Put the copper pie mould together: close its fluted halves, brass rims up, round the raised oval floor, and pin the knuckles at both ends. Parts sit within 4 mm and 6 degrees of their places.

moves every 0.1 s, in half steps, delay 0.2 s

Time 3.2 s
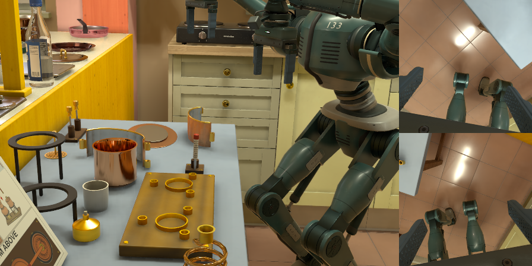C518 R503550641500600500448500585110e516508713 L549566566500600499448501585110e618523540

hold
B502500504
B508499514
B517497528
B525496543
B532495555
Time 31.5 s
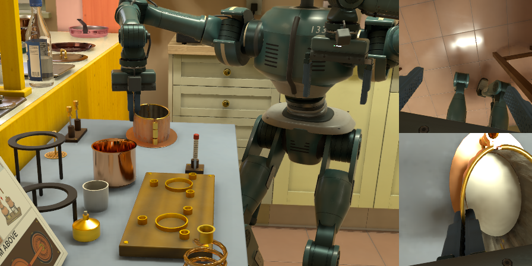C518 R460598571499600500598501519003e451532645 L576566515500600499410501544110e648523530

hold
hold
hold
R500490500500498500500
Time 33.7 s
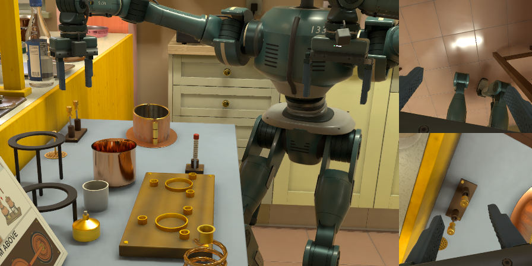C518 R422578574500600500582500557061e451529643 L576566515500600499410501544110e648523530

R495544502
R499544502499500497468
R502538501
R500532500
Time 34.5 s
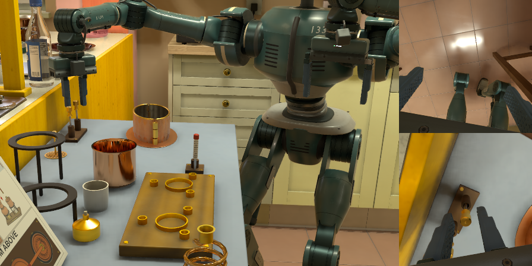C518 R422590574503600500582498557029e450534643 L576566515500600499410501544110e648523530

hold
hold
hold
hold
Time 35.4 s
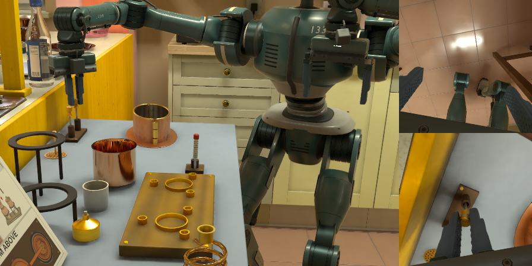C518 R421586574503600500582498557013e450533643 L576566515500600499410501544110e648523530

R540432518
R569448532
R587470541502500501500
R597488544502500501500
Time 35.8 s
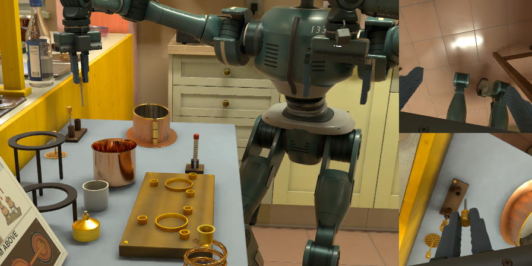C518 R429572578502600500582498557013e451529649 L576566515500600499410501544110e647523530

R601500545
R600502547500500500500
R595502543500500500500
R586502538502500501500e502508530
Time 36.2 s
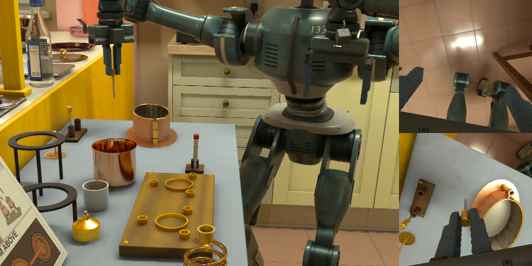C518 R450570587500600500582500557013e451532660 L576565515500600499410501544110e647523530

R566504529502500501500e503502522
R546502520
R524502510
R509500505
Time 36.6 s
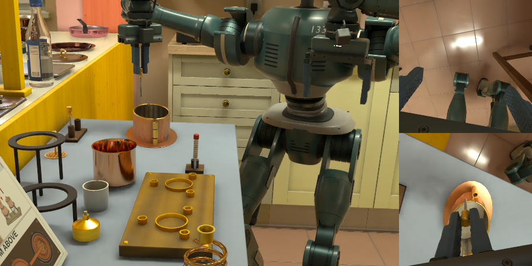C518 R464570593499600500582501557013e452533665 L576566515500600499410501544110e648523530

hold
R500500500
hold
hold
R506516500
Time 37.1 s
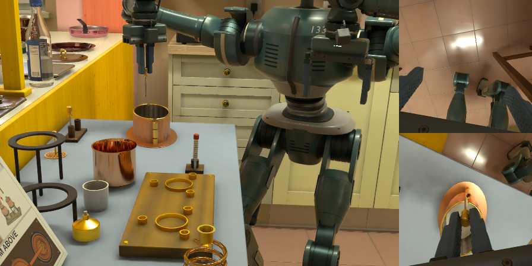C518 R465570594500600500582500557013e452534665 L576565515500600499410501544110e648523530

R513530500499500502500
R508532501
R502528501
R500526500
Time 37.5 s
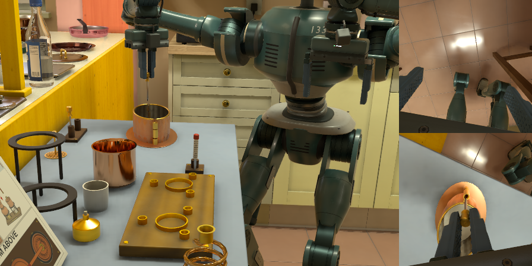C518 R467575594499600500582501557013e451535666 L576565515500600499410501544110e648523530

R500528500
R500538500
R500546500
R500544500
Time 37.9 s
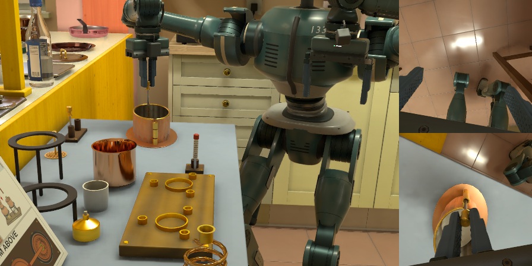C518 R467582594499600500582501557013e451538667 L576565515500600499410501544110e648523530

R500538500
R500528500
R498518499
R500508500
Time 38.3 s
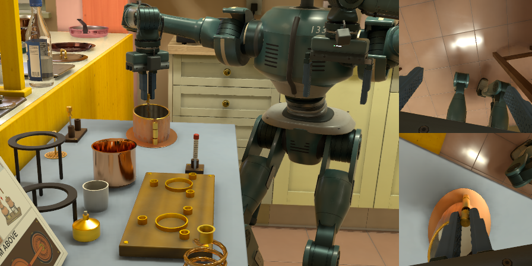C518 R467590594499600500582501557013e451540667 L576565515500600499410501544110e648523530

hold
hold
R500504500500500500517
hold
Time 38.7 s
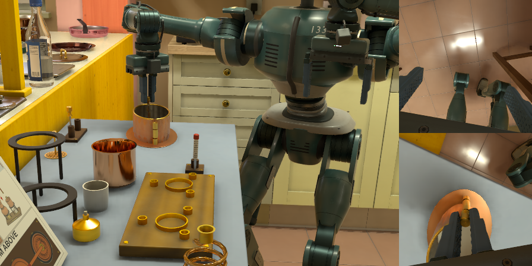C518 R467591594499600500582501557013e451540667 L576565515500600499410501544110e648523530

hold
hold
R500496500500500500503
R500476500
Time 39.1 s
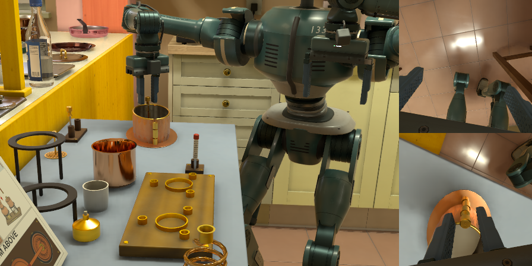C518 R467591594499600500582501557030e451540667 L576566515500600499410501544110e648523530

R496452499500500500505
R482438485e501472490
R462438470500500500506
R439458451
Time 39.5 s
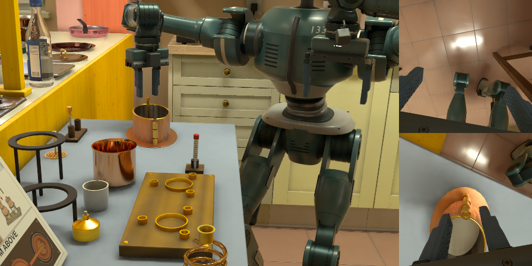C518 R465583593499600500582501557038e451538666 L576565515500600499410501544110e648523530

R422482437500500500505
R412496429
R410498429500500500505
R410500431e506476428
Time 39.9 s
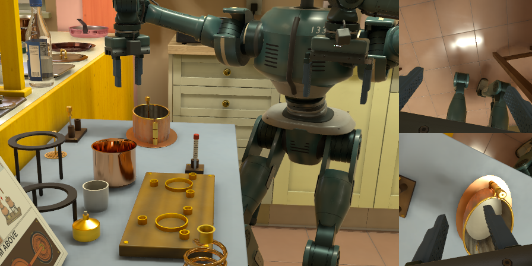C518 R450577581499600500582500557049e451531655 L576565515500600499410501544110e648523530

R410500431497500501504e510478421
R415500433
R424500440
R442500453
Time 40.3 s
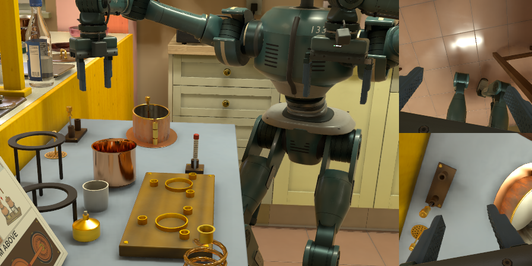C518 R431577567500600500582500557058e453527639 L576566515500600499410501544110e648523530

R459500467
R478502484
R493502495499500502503
hold
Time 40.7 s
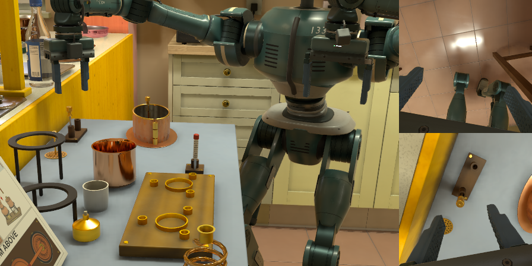C518 R422577559501600500582499557058e455528627 L576566515500600499410501544110e648523530

hold
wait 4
R498500499
hold
hold
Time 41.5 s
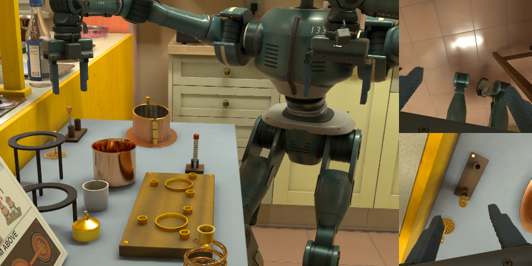C518 R422577559500600500582500557061e455528627 L576565515500600499410501544110e647523530

hold
R496516499501500498480
R494534498503500497470
R496544499504500495500
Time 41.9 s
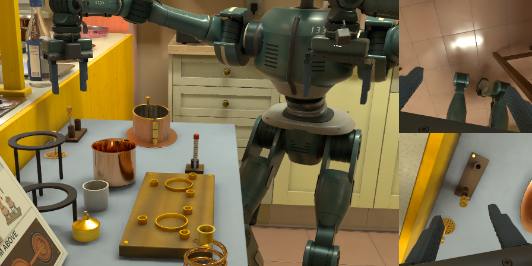C518 R422578559500600500582500557057e455528626 L576565515500600499410501544110e647523530

R498544499501500496480
R500540500
R500532500
R500518500
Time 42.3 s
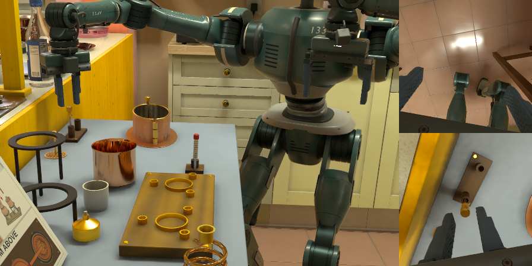C518 R421587559503600502582497557028e454532625 L576565515500600499410501544110e648523530

hold
hold
R500500500500500500483
hold
hold
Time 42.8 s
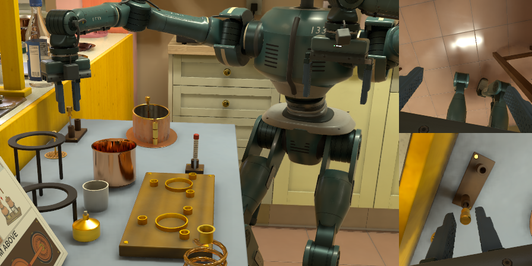C518 R421590559503600501582497557028e454533625 L576565515500600499410501544110e648523530

hold
hold
hold
R500480500500500500497
R500458500
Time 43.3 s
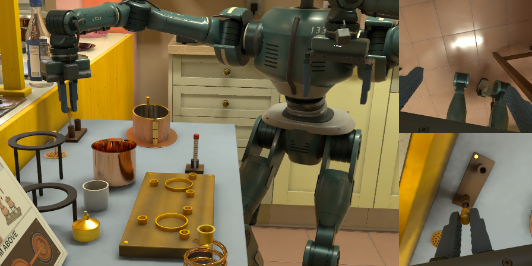C518 R421590559503600501582497557013e454533625 L576565515500600499410501544110e648523530

R503438499
R509434499
R533434497
R561444494e507462517
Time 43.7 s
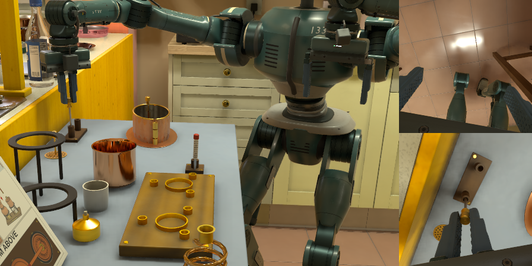C518 R421580559503600501582497557013e456529625 L576565515500600499410501544110e648523530

R585462491499500502500
R597484493
R600496492
R603500491500500500500
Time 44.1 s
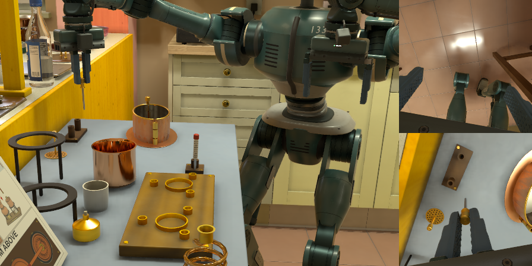C518 R435570557501600501582498557013e456523629 L576565515500600499410501544110e647523530

R604502492
R600502492499500502500
R592500492e511482491
R583500493
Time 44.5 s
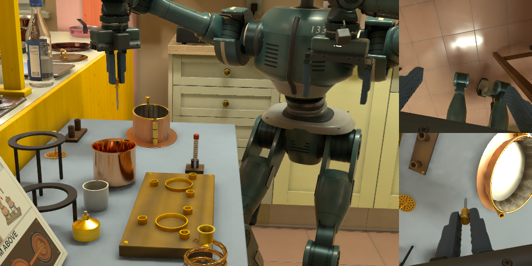C518 R457570556500600501582499557013e457521630 L576566515500600499410501544110e647523530

R563500494
R544500496
R522502499
hold
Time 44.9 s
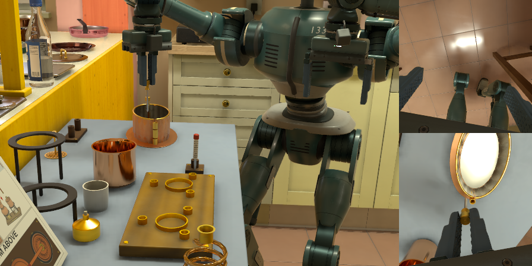C518 R473570554499600500582501557013e459518627 L576566515500600499410501544110e648523530

R500500500
hold
R501502498
R505516493499500502500
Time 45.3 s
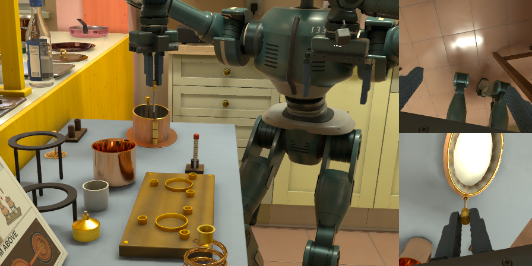C518 R475570554500600500582500557013e459518627 L576565515500600499410501544110e647523530

R506530487
R504532489
R501528496
R500526500
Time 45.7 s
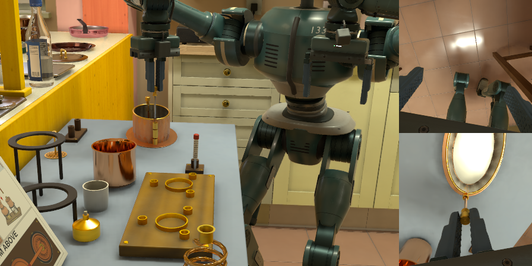C518 R476575552499600500582501557013e459519625 L576566515500600499410501544110e648523530

R500528500
R500538500
R500546500
R500546500e497510497
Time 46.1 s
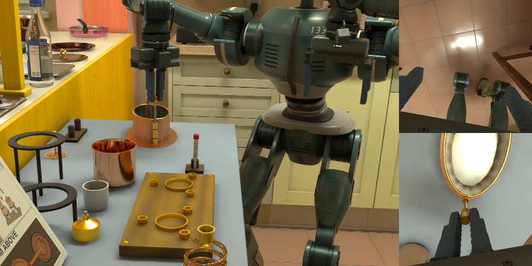C518 R476581552499600500582501557013e458522625 L576566515500600499410501544110e648523530

R500540500
R500528500
R500518500
R500508500
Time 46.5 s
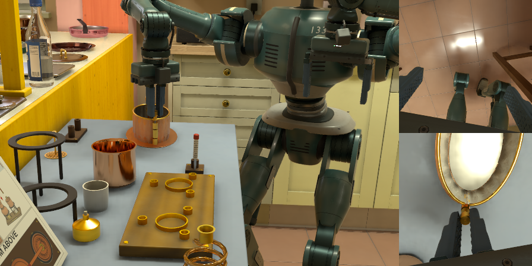C518 R476590552499600500582501557013e457524624 L576565515500600499410501544110e648523530

R500506500
hold
hold
R499506502500500500517
hold
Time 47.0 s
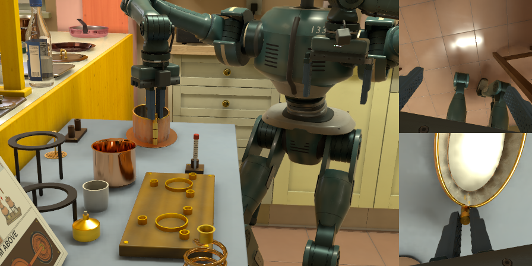C518 R476590552499600499582501557013e457524624 L576565515500600499410501544110e648523530

hold
hold
R500486500500500500503
R500464500
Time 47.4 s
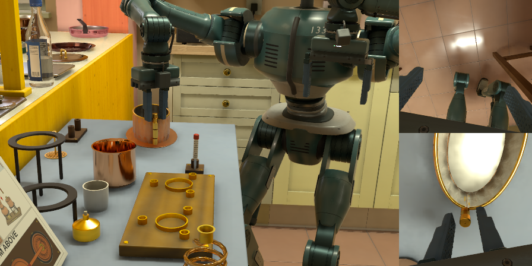C518 R476591552499600500582501557030e457525624 L576566515500600499410501544110e648523530

R502438501500500500513
R504416501
R506404502500500500527
R509402503501500498500e518460504
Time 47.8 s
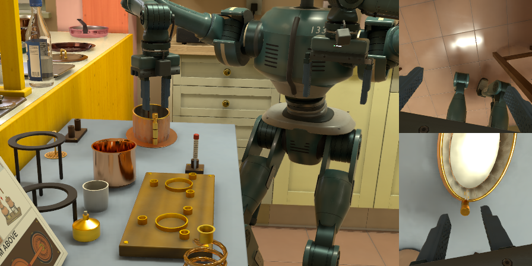C518 R476579552499600500582501557046e458521625 L576565515500600499410501544110e648523530

R511418506501500498525
R509440505
R506464502
R502484501
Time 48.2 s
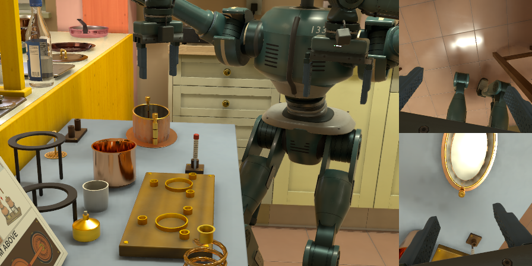C518 R478562553500600499582501557080e461514626 L576565515500600499410501544110e648523530

hold
R500500500
hold
hold
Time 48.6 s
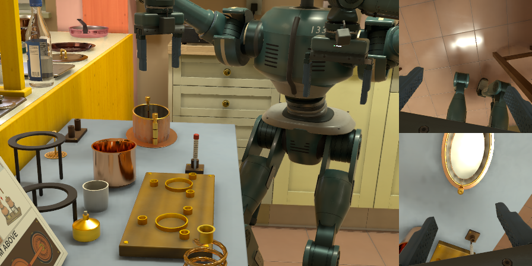C518 R478560553500600500582500557080e462513626 L576565515500600499410501544110e647523530

hold
hold
hold
hold
